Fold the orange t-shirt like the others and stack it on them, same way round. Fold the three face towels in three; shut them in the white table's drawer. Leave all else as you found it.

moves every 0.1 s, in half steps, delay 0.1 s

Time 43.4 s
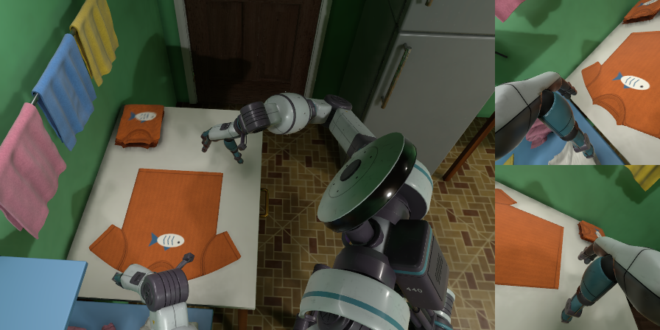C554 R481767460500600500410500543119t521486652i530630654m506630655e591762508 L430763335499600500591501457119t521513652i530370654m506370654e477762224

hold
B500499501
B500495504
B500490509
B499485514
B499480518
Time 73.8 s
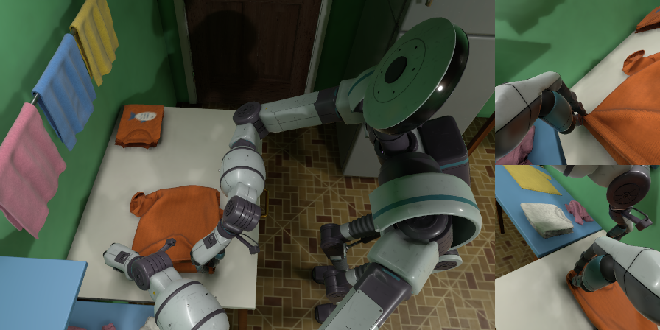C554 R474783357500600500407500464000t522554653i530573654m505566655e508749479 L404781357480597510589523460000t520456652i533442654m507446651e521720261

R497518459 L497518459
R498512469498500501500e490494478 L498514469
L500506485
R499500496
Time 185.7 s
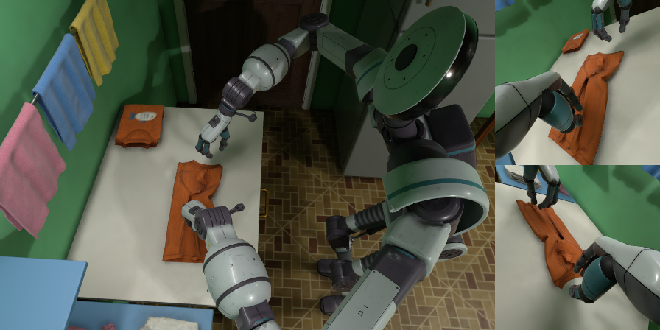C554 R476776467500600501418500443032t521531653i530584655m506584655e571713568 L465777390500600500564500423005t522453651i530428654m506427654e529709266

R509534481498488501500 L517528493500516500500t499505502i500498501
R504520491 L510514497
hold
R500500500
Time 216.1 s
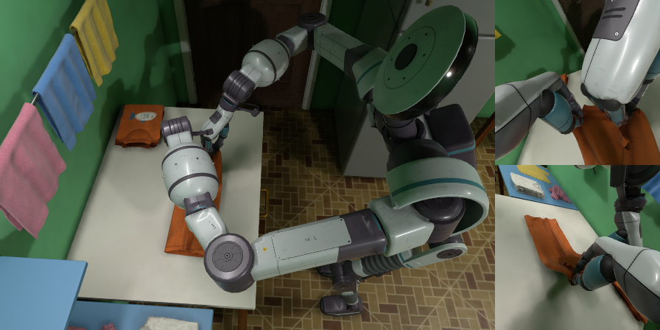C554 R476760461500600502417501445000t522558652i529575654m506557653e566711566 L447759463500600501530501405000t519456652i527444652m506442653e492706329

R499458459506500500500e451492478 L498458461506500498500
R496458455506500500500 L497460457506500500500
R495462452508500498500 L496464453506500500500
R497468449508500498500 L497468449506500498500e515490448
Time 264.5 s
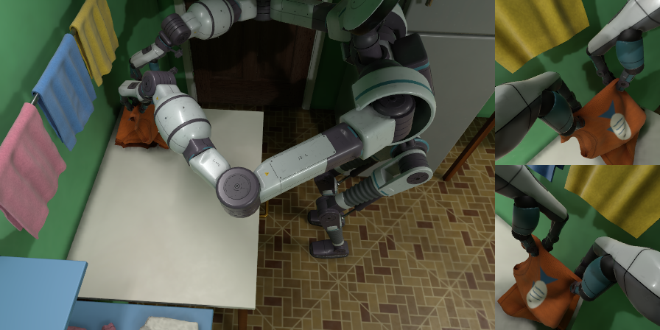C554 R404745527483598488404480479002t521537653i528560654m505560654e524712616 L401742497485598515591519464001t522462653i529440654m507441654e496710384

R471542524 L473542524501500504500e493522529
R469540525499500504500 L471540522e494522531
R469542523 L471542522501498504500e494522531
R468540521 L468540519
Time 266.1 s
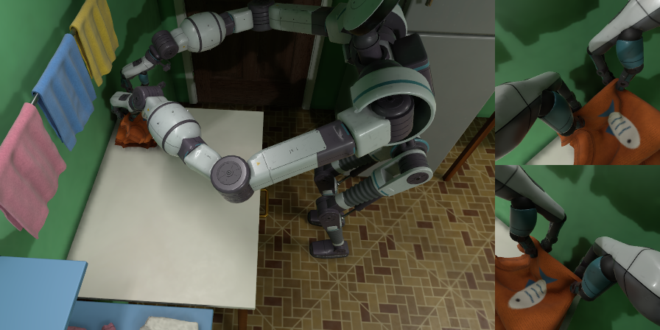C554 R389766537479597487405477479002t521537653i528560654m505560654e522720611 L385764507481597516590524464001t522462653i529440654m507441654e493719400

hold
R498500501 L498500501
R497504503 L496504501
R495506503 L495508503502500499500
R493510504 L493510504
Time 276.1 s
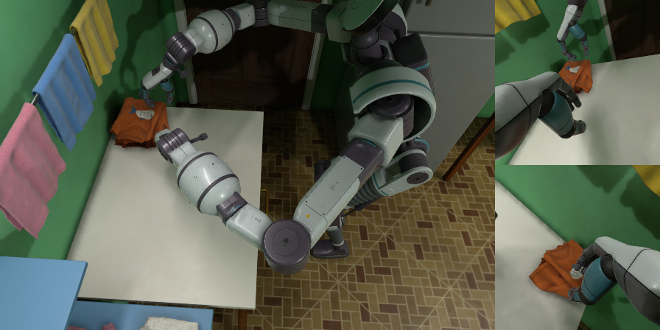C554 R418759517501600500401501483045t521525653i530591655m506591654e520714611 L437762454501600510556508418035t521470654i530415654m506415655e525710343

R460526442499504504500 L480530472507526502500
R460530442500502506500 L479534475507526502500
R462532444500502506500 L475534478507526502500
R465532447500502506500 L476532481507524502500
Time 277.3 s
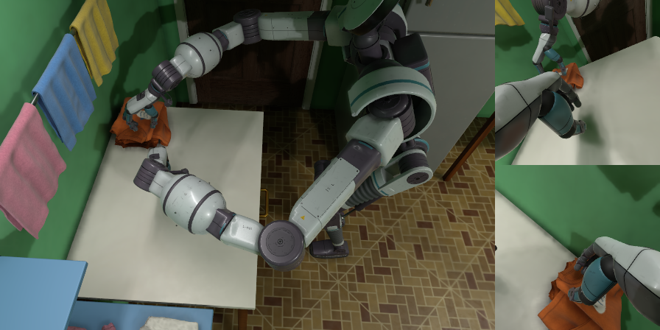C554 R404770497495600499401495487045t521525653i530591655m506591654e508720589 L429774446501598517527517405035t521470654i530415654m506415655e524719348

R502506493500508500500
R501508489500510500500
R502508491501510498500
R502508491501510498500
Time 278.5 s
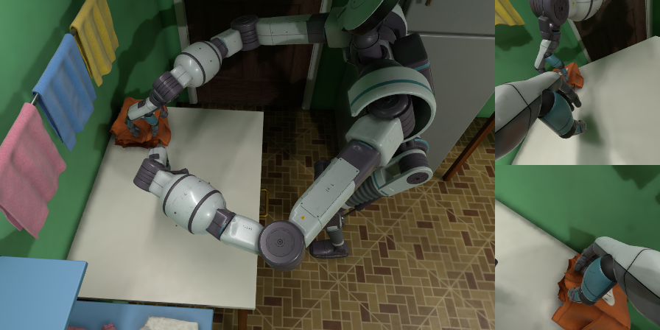C554 R405775493498600500400498506045t521525653i530591655m506591654e505723582 L429774446501598517527516405035t521470654i530415654m506415655e524719348

R501510496500504500500
R499510498502504499500
R500512500501504498500
R499512498
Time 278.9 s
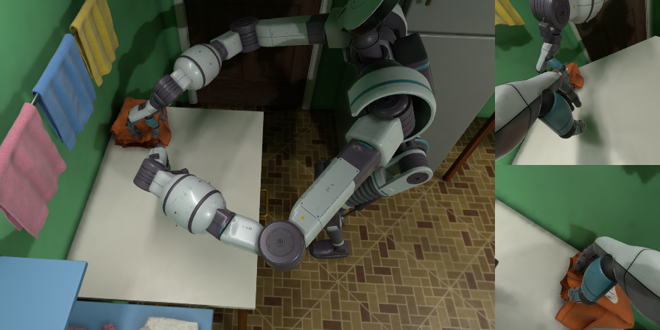C554 R405778492499600501400499509045t521525653i530591655m506591654e505723580 L429774446501598517527516405035t521470654i530415654m506415655e524719348

R501512498500502500500
R499510498500502500500
R500512500
R500512500499502498500
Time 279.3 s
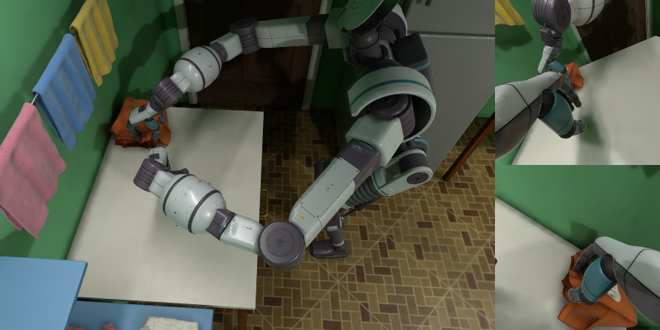C554 R405780492499600500401499510045t521525653i530591655m506591654e505724580 L429774446501598517527516405035t521470654i530415654m506415655e524719348

R502514499
R500500500500500500500
Rm500500501
hold
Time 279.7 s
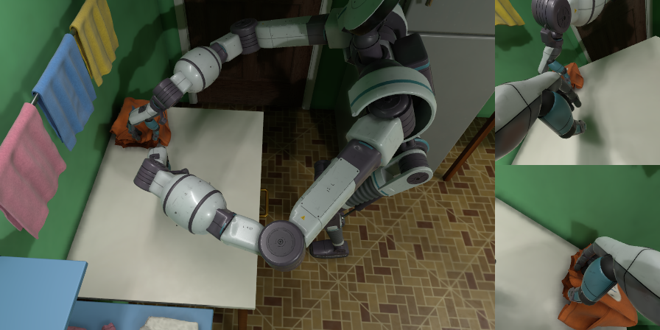C554 R405780492499600501401498511045t521525653i530591655m506591654e505724579 L429774446501598517527517405035t521470654i530415654m506415655e524719348

Rm500500501
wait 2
Rt500504500i500495500m500497500
R501502498t500505500i500493500m500494500
Rt500505500i500493500
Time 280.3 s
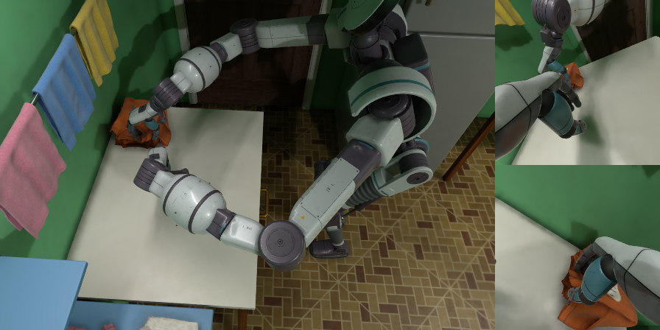C554 R405780492499600501401499511044t521526653i530590655m506590655e505724579 L429774446501598517527517405035t521470654i530415654m506415655e524719348

R502502499499500498500t500505500i500493500m500494500
R500502500t500504500i500493500m500494500
Rt500504500i500493500m500494500
Rt500504500i500493500m500494500
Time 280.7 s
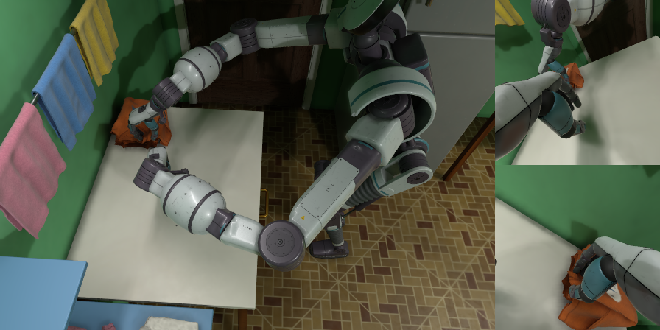C554 R405780492499600500401499511028t522533653i530579655m506583655e505724579 L429774446501598517527517405035t521470654i530415654m506415655e524719348

Rt500504500i500493500m500494500
Rt500505500i500493500m500494500
Rt500505500i500492499m500494499
Rt500505500i500492499m500494499
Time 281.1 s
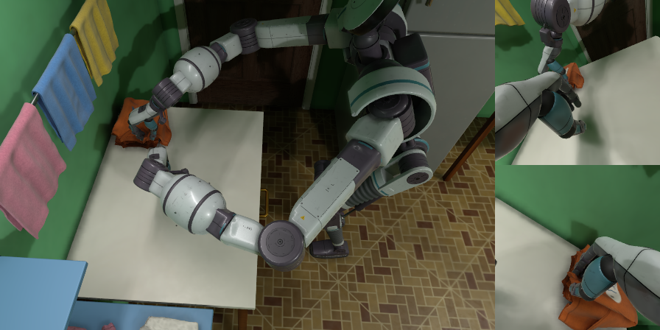C554 R405780492499600500401499511016t522538653i530571655m506577655e505724579 L429774446501598517527517405035t521470654i530415654m506415655e524719348

Rt500505500i500493500m500494500
Rt500506500i500494500m500495500
Rt500506500i500495499m500495500
Rt500507499m500494499
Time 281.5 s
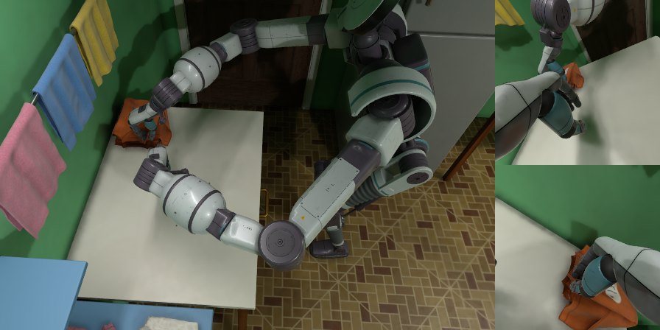C554 R405780492499600500401499511007t522541654i530565655m506572655e505724579 L429774446501598517527517405035t521470654i530415654m506415655e524719348

Rt500504499m500494499
Rm500494500
Rm500494500
Rm500494500
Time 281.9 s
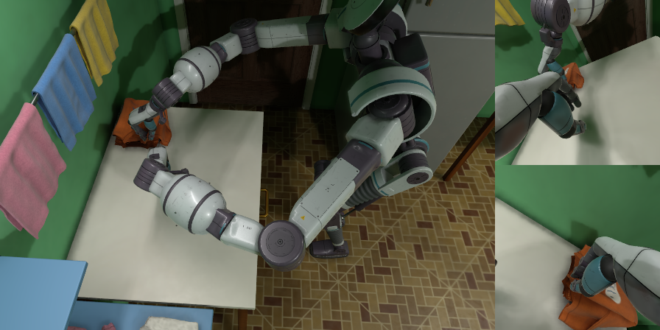C554 R405780492499600500401499511003t522541654i530562655m506566655e505724579 L429774446501598517527517405035t521470654i530415654m506415655e524719348

Rt500510497i500495498m500498498
Rt501521494i499489496m501495497
Rt503530490i499483493m501492495
Rt503533488i498481492m501491495
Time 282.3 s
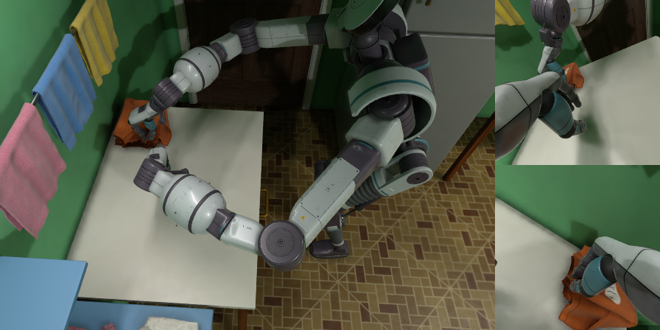C554 R405780492499600500401499511001t522542654i530561654m506565655e505724579 L429774446501598517527517405035t521470654i530415654m506415655e524719348

Ri496482492
Ri493485493
Ri495483492
hold
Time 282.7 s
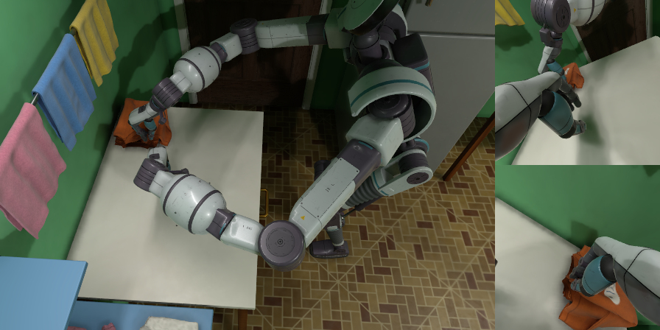C554 R405780492499600500401499511000t520544654i532560654m506563654e505724579 L429774446501598517527517405035t521470654i530415654m506415655e524719348

hold
hold
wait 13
R499494502
R499486502500498500500
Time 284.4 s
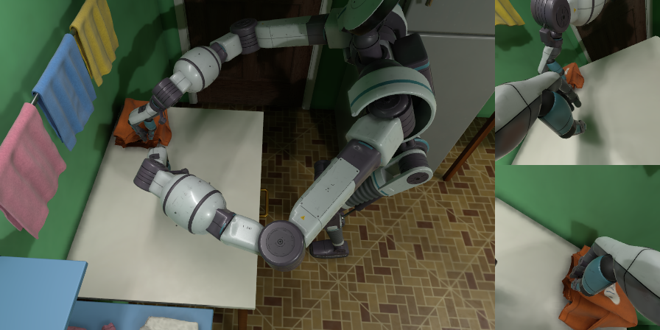C554 R405779492500600500401499511000t521545654i532561655m506563654e505724579 L429774446501598517527517405035t521470654i530415654m506415655e524719348

R497474505500494500500
R496466507498492499500
R492460510498490499500
R491462513496486501500
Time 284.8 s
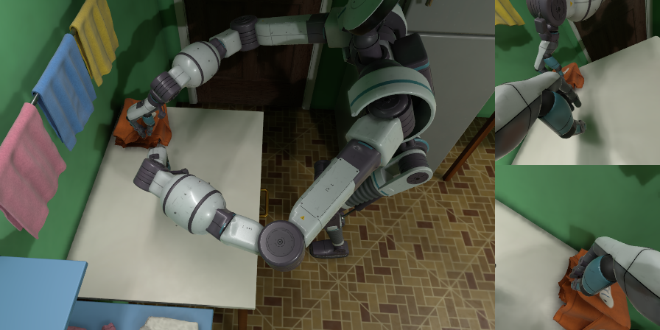C554 R404773493500600500400500505000t521545654i532561655m506563654e505721582 L429774446501598517527517405035t521470654i530415654m506415655e524719348

R492466515493486504500
R490472517491488505500
R490478515488488503500
R491484513488490503500
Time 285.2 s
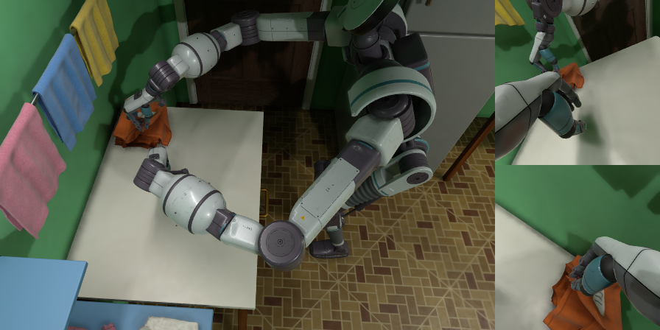C554 R402767496498600494400497496000t521545654i533561655m506563654e506719587 L429774447501598517527517405035t521470654i530415654m506415655e524719348

R494490510491492505500
R496494507493494504500
R497496503
hold
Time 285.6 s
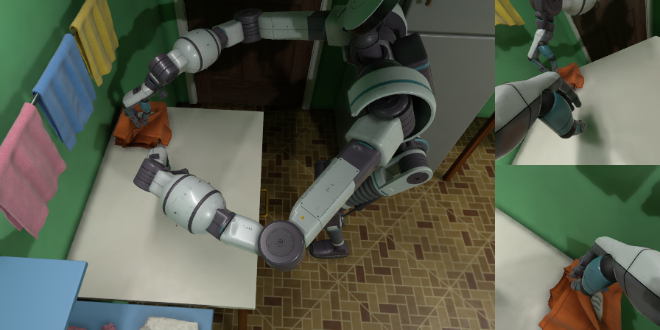C554 R401765497496599489400495492000t521545654i532561655m506563654e508719590 L429774447501598517527517405035t521470654i530415654m506415655e524719348

hold
hold
R497496505499498502500
R495490512495496505500
R490484517491492506500
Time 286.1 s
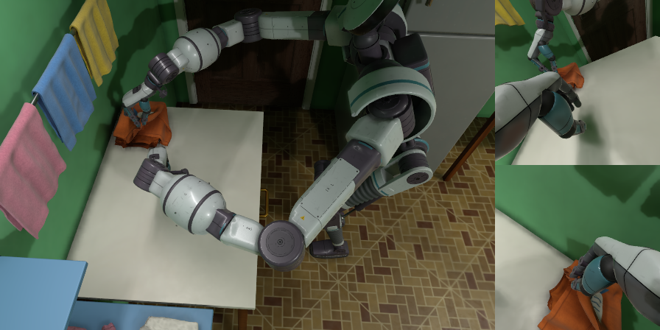C554 R400764498494599487401493490000t521545654i533561655m506563654e509719592 L429774446501598517527517405035t521470654i530415654m506415655e524719348

R487482520489490507500
R485482523488490507500
R484482525488488509500
R482484527486488510500
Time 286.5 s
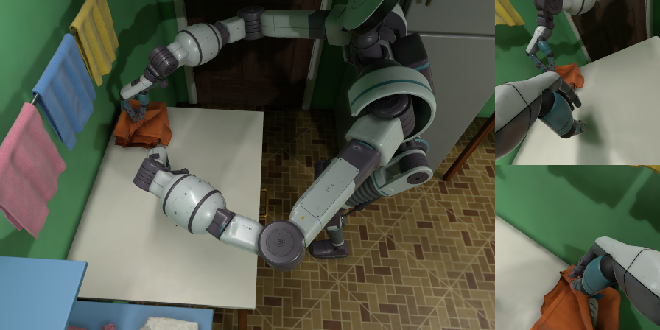C554 R397760502490597479402486483000t521545654i533561655m506563653e512720597 L429774446501598517527517405035t521470654i530415654m506415655e524719348

R484486525486488508500
R484488525485488506500
R485488523487488506500
R489494520489492505500
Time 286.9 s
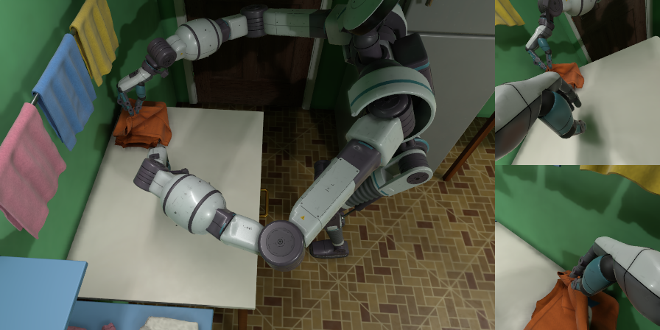C554 R393757507488594469405480477000t521545654i533561655m506563653e515721601 L429774447501598517527517405035t521470654i530415654m506415655e524719348

R492496515493494504500
R496498507
hold
R500500500498500501500
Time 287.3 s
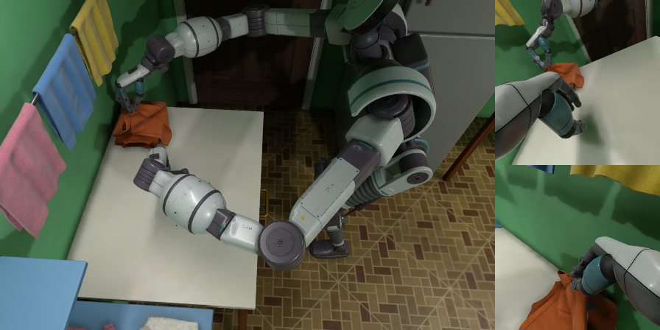C554 R392757509487593466406477475000t521545654i533561655m506563653e516721602 L429774446501598517527517405035t521470654i530415654m506415655e524719348

hold
hold
hold
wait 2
L497500513
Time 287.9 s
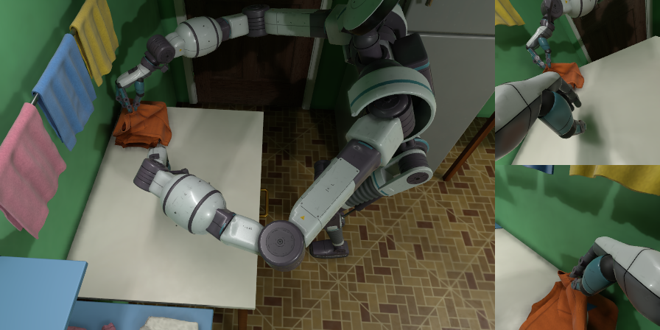C554 R392757509487593465406477475000t521545654i533561655m506563653e516721602 L429774446501598517527517405035t521470654i530415654m506415655e524719348

L495500528
L493500545
L492500556
L492502564
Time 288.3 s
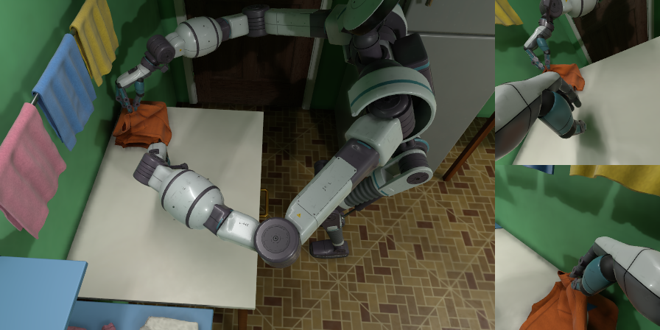C554 R392757509487593465406477475000t521545654i533561655m506563653e516721602 L428774453501598517527517405035t521470654i530415654m506415655e521720351

L491502569e467500538
L489502569
L489500569
L492506570
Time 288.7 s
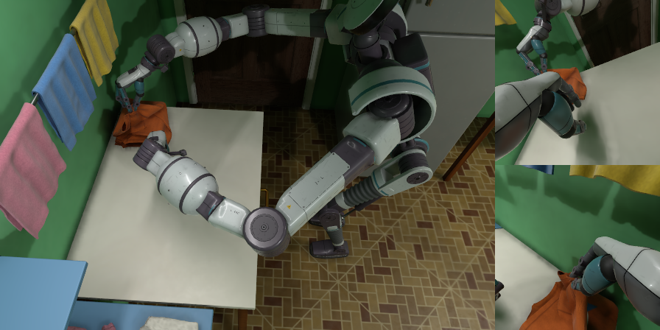C554 R392756509487593465406477475000t521545654i533561655m506563653e516721602 L425774467501598517527516405035t521470654i530415654m506415655e515721358

L490504571
L489506569e469502546
L489508569e469500546
L491512569
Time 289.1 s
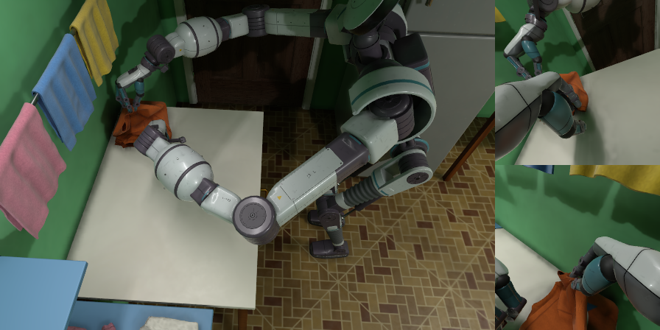C554 R392757509487593465406477475000t521545654i533561655m506563653e516721602 L423775482501598517527516405035t521470654i530415654m506415655e508722368

L493522566500500500500
L493532552
L495542536
L499542521
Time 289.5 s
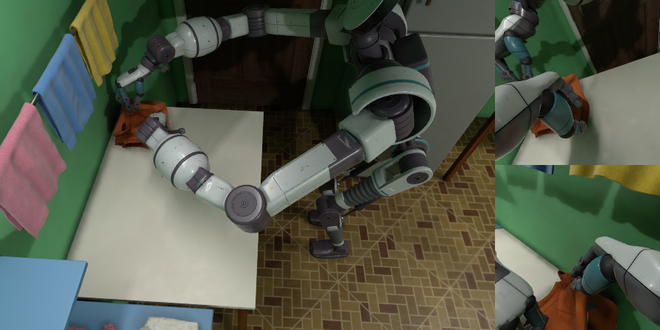C554 R392757509487593465406477475000t521545654i533561655m506563653e516721602 L422782495502598517527516405034t521470654i530415654m506416654e503726380

L500534508m500498501
L499520502
hold
hold
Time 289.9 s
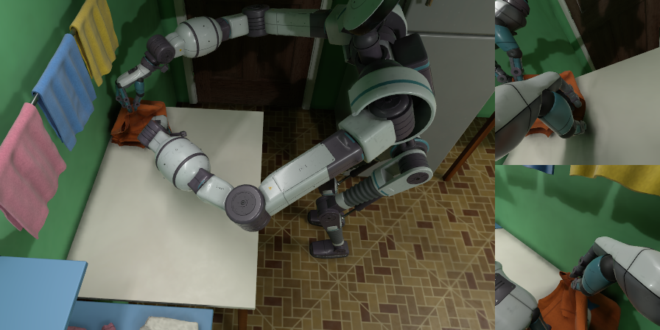C554 R392757509487593465406477475000t521545654i533561655m506563653e516721602 L422786496501598518527517405035t521470654i530415654m506415655e503729381

Lm500499500
hold
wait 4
L500502500496500501500e494488502
L500502500494500500500
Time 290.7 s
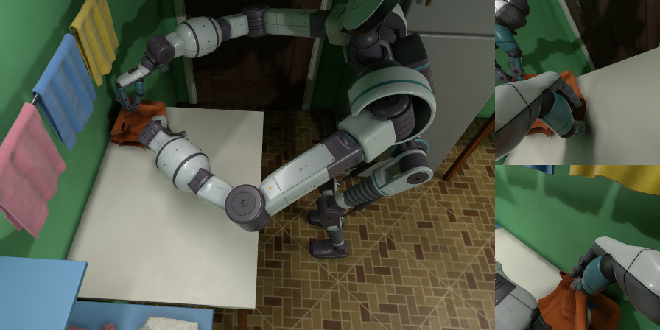C554 R392757509487593465406477475000t521545654i533561655m506563653e516721602 L422786496501598517527516405035t521470654i530415654m506414655e503729381

L501504502490500501500
L499506502487500499500
L499504502488500501500
L498504501490500501500
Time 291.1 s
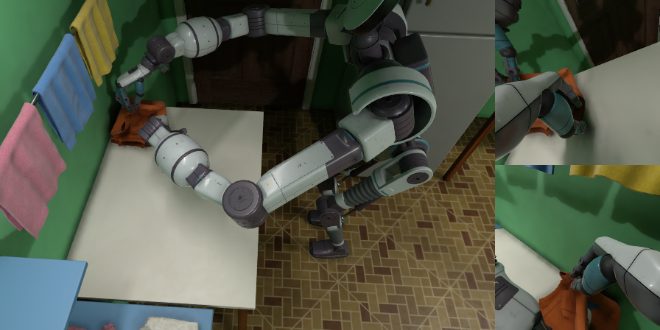C554 R392757509487593465406477475000t521545654i533561655m506563653e516721602 L422787496501600509527509404035t521470654i530415654m506414655e501725383

Lm499500500
hold
hold
hold
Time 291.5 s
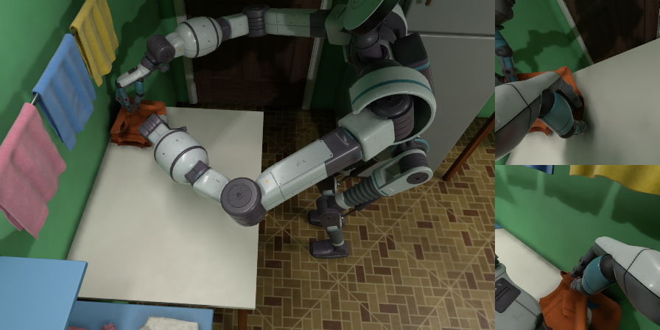C554 R392757509487593465406477475000t521545654i533561655m506563653e516721602 L421787496500600507526506404035t521470654i530415654m505414655e500724383

hold
Lm500501500
Lm501501500
L500502500
L500504500
L501506502
L501506502
L500506500
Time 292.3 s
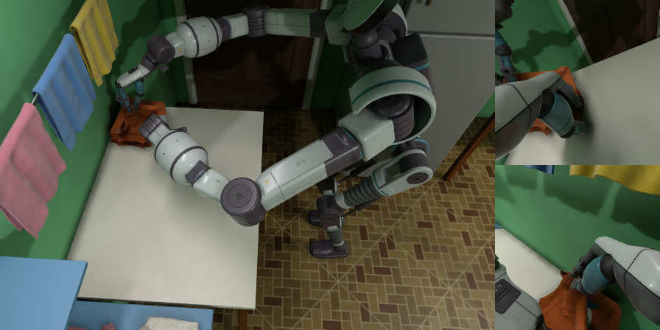C554 R392757509487593465406477475000t521545654i533561655m506563653e516721602 L421788496500600507526506404035t521470654i530415654m506415654e500724384

hold
Lt501499500
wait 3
Lt500496500i500503500m500504500
Lt500494500i500504500m500505500
Li500504500m500505500
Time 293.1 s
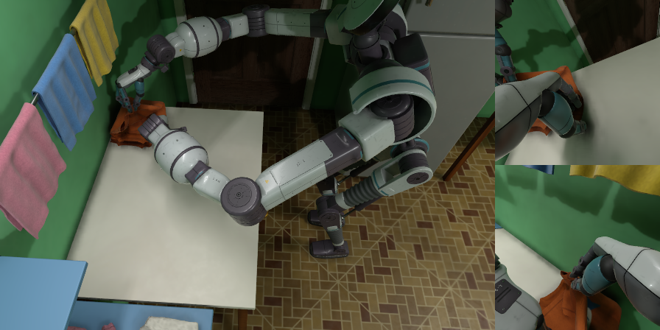C554 R392757509487593465406477475000t521545654i533561655m506563653e516721602 L421788496500600506526506404030t521468654i530417654m506418655e500724384

L501508502t500494500i500505500m500505500
L501506502t500494500i500505500m500505500
Lt500494500i500505500m500505500
Lt500493499i500505500m500505500
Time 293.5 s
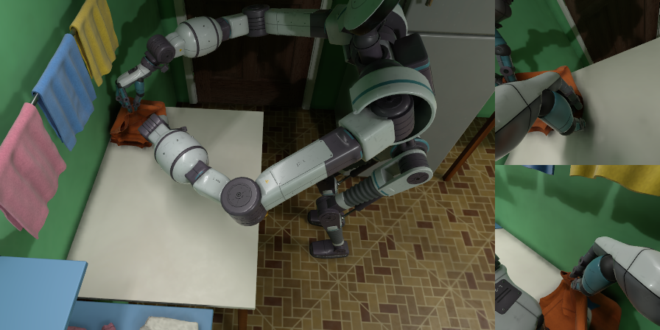C554 R392756509487593465406477475000t521545654i533561655m506563653e516721602 L422788496501600506526506404019t521462654i530423655m506424655e500724384

Lt500493499i500505500m500505500
L500506500i500505500m500505500
Lt500495500i500505500m500506500
L500506500t500496500i500505500m500506500
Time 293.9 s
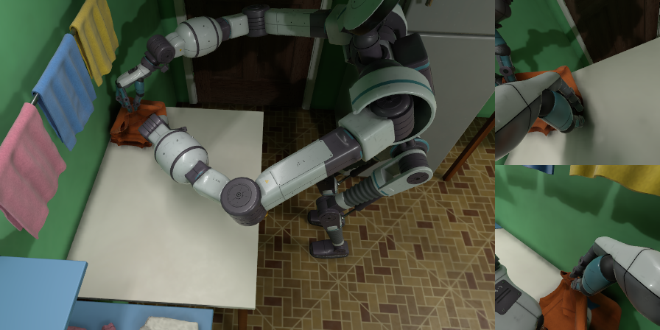C554 R392757509487593465406477475000t521545654i533561655m506563653e516721602 L421788496500600507526506404006t521456653i530429655m506430655e500724384

Lt500496500i500505500m500506500
Lt500495500i500506500m500506500
Lt500495500i500506500m500506500
Lt500495500i500506499
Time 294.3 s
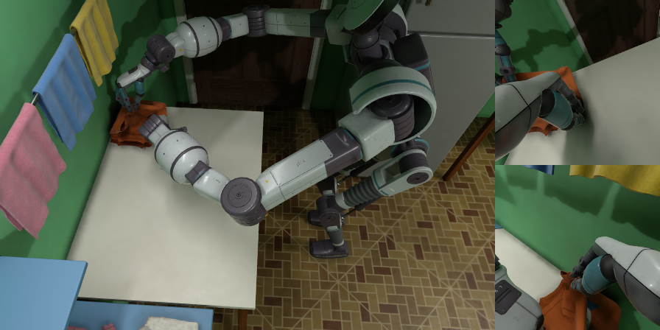C554 R392756509487593465406477475000t521545654i533561655m506563653e516721602 L421788496500600507526506404000t521452654i530435655m506437655e500725384

L499508498t500494500
Li500503499m500501499
Lt501488496i499509497m500504498
L500508500t502478491i499517493m500507496
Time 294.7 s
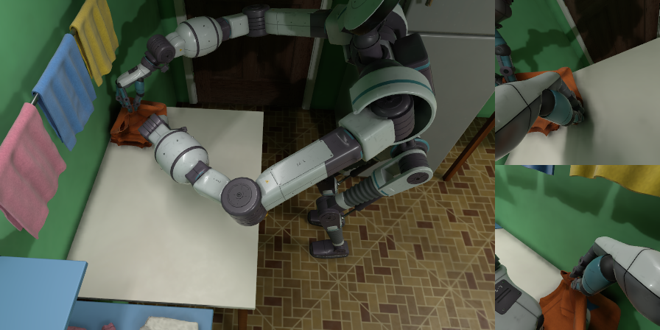C554 R392756509487593465406477475000t521545654i533561655m506563653e516721602 L421788496500600507526506404000t521449654i530436655m506439655e500725384

L500506500t503471487i498522491m501510495
L500506500m501508496
hold
hold
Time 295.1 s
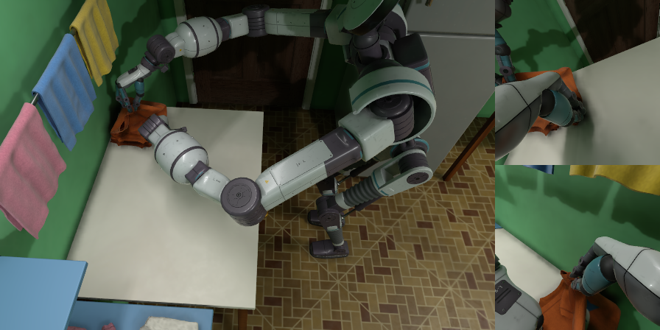C554 R392757509487593465406477475000t521545654i533561655m506563653e516721602 L421788496500600507526506404000t521447653i534439654m507443653e500725384

L500506500
hold
hold
hold
L500508500
hold
hold
L500506500
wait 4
L500508500
hold
hold
L501500498504500499500
L503492495508500498500
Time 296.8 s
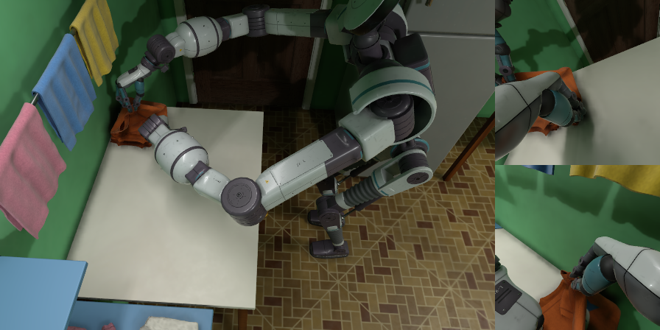C554 R392756509487593465406477475000t521545654i533561655m506563653e516721602 L421788496500600507526506404000t521447653i534439654m506443653e500725384

L504480493514500498500
L504470493518500499500
L502464493520498499500
L497462495522500498500
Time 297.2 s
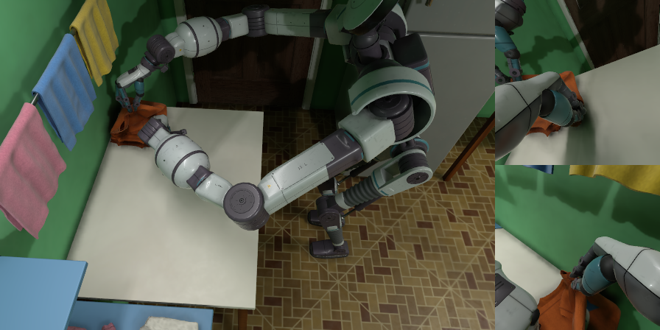C554 R392757509487593465406477475000t521545654i533561655m506563653e516721602 L422785496501599515526514405000t521447653i534439654m506443653e503727380

L492464494522500496500
R498502501 L488468493522500496500
L482468496522500498500t500502500i496497500m499493501e510516497
L481472497522500498500
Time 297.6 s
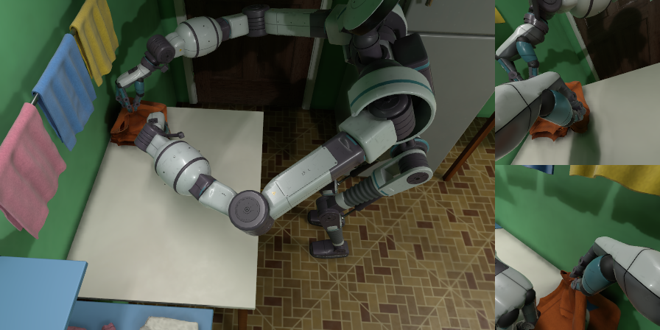C554 R392757509487593465406477475000t521545654i533561655m506563653e516721602 L421776495503595532527530409000t521447653i534439655m506443653e506731378

L476476496522500498500
L474484497522500498500t501491497i499506497m500500499
L470488498520500499500t502489496i499508497
L469490500518500497500t502495499i500504499m500501500
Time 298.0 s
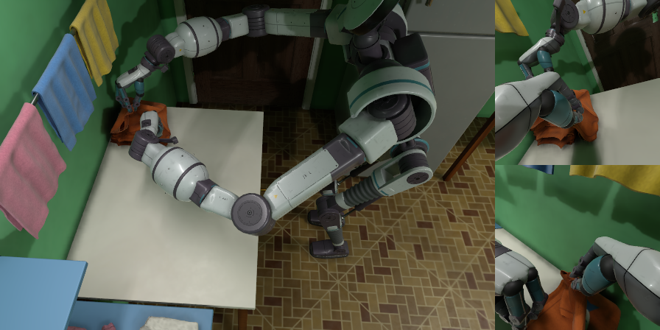C554 R392757509487593465406477475000t521545654i533561655m506563653e516721602 L415771495504588547527544415000t520447653i531436655m506437653e507737381

L473494499514498498500t501498500i500502500
L479498499512498499500t501499499i500502499
L490500501t501500499i500501499m501500500
L496500499
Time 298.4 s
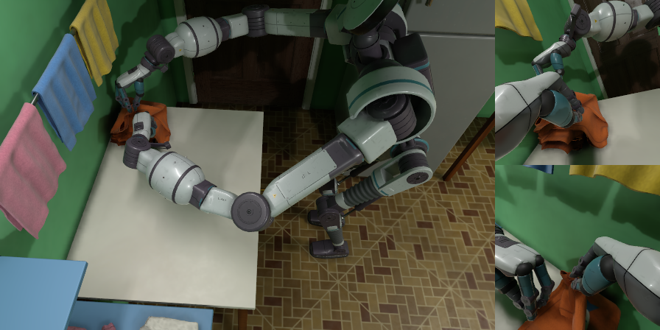C554 R392757509487593465406477475000t521545654i533561655m506563653e516721602 L411769495505583555528552419000t520448653i531435655m505437654e507739384

Lt501497499i500502499
hold
Lt501498500i500501500
L504500501496502501500t501503501i500496501m499495501
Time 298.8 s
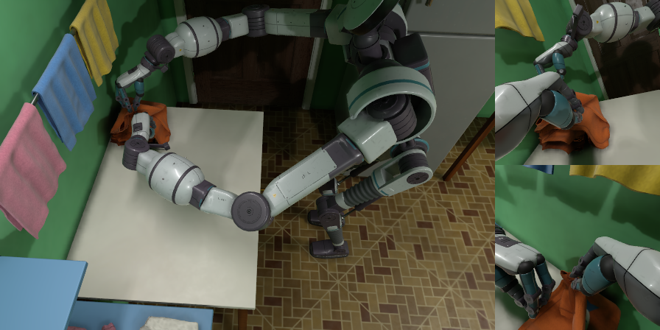C554 R392757509487593465406477475000t521545654i533561655m506563653e516721602 L410769495505583556528552420000t520448652i531435655m506436654e507740385

L507502504493504504500t501514501i500487501m500493499
L512502507489506505500t500520501i500484501m500487501
L517504508485506506500t500517500i499486499m500483500e491476490
L517504508483508507500i499491500
